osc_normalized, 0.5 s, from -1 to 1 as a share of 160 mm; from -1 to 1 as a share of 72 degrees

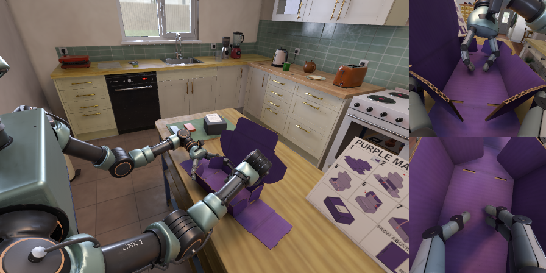R 619 -15 873, -3 52 -85, 95 29 14, 26, tips 0 -22 145, 12 21 146, -12 21 147. L 615 67 895, 8 -96 -26, -99 -9 5, 126, tips 0 99 129, 12 -101 130, -12 -97 133. Base. Camera 193 -442 1473, 50 69 -52, 82 -58 3

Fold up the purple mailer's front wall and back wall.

[0.000, 0.000, 0.000, 0.000, 0.000, 0.000, 0.40, 0.000, 0.006, -0.006, 0.000, 0.000, 0.000, 0.000, 0.000, 0.000, -0.001, 0.003, 0.000, 0.000, 0.000, 0.000, -1.00, 0.006, -0.002, 0.005, 0.006, 0.007, 0.004, 0.000, 0.161, 0.067, 0.000, 0.000, 0.000]
